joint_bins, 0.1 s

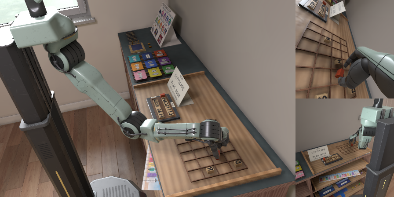R joints 38 37 72 39 -101 -89, 641 -279 900, 15 -9 -99, 52 85 0, 25, tips 19 26 149, 20 88 150, 8 52 89, -13 49 80. Torso joints 644. Base. Camera 280 -1024 1802, 9 81 -58, 98 -19 -12

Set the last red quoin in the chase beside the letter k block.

128 128 126 128 130 127 44 128 128 128 128 128 128 128 128 128 128 128 128 128 128 128 128
